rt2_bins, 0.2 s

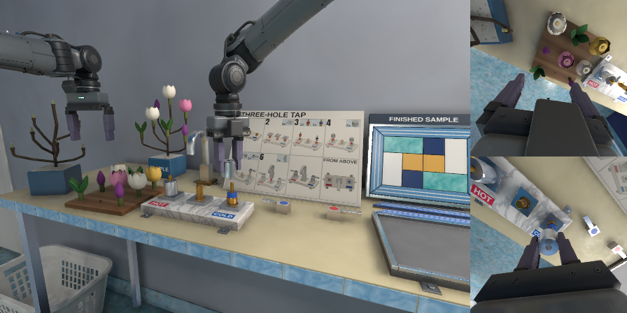R 317 -230 135, 0 0 -100, 55 -83 0, 37. L 390 172 196, 0 0 -100, 0 -100 0, 94. Base. Camera -267 -299 275, 98 9 -20, 9 -100 0

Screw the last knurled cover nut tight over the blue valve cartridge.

0 130 123 123 128 128 152 185 128 128 128 128 128 128 0 128 128 128
